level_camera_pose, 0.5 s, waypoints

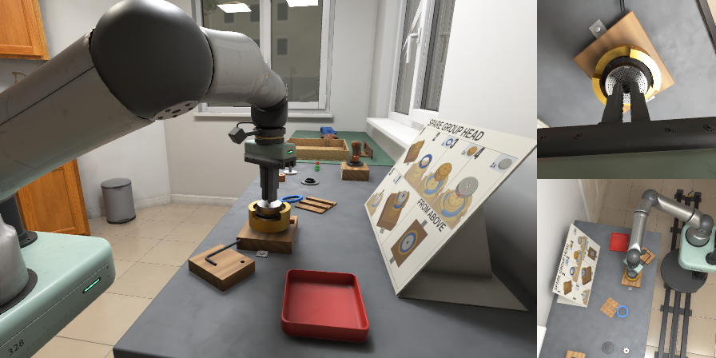R 1 221 630, 0 100 0, -75 0 66, 9. Base. Camera 326, 0 28 96, 100 0 0
R500555408500600500425500566009 B500500500

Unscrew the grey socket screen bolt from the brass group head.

R500555408500600500433500575024
